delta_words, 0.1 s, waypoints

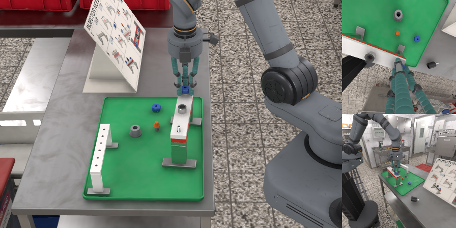R 17 941 1268, 0 100 1, -86 -1 52, 26. Camera 1090, -2 63 77, 100 3 0

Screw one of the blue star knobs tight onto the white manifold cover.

R right 0 cw 31 close 8
